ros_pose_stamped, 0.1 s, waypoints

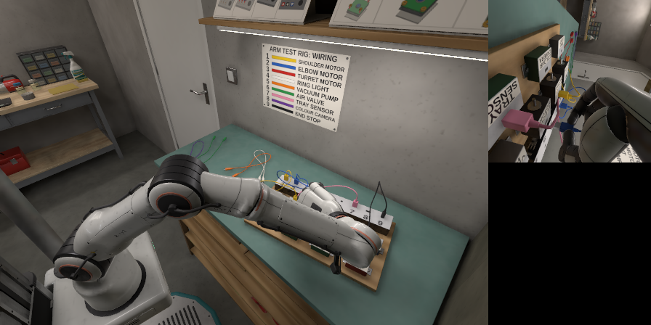R 741 -142 103, 79 40 -48, -41 91 8, 1, tips 23 50 154, 26 81 157, 9 64 89, -14 62 78, -32 60 71. Base. Camera 242 -526 731, 38 70 -60, 85 -52 -7
pose: {position: {x: 0.7407, y: -0.1417, z: 0.1034}, orientation: {x: -0.158, y: 0.844, z: 0.142, w: 0.492}}
gripper: {position: 0.0013}
thumb: {thumb_x: 0.0233, thumb_y: 0.0502, thumb_z: 0.1545}
index: {index_x: 0.0258, index_y: 0.0813, index_z: 0.1569}
middle: {middle_x: 0.0091, middle_y: 0.0645, middle_z: 0.0887}
ring: {ring_x: -0.0141, ring_y: 0.0615, ring_z: 0.0785}
little: {little_x: -0.0315, little_y: 0.0601, little_z: 0.0713}
base: {forward: 0.0000, left: 0.0000, turn_left: 0.000}

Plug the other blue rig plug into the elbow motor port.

pose: {position: {x: 0.7399, y: -0.1422, z: 0.0983}, orientation: {x: -0.156, y: 0.845, z: 0.142, w: 0.492}}
gripper: {position: 0.0000}
thumb: {thumb_x: 0.0252, thumb_y: 0.0606, thumb_z: 0.1502}
index: {index_x: 0.0276, index_y: 0.0712, index_z: 0.1517}
middle: {middle_x: 0.0092, middle_y: 0.0645, middle_z: 0.0884}
ring: {ring_x: -0.0144, ring_y: 0.0614, ring_z: 0.0783}
little: {little_x: -0.0310, little_y: 0.0601, little_z: 0.0713}
base: {forward: -0.0002, left: -0.0008, turn_left: 0.000}
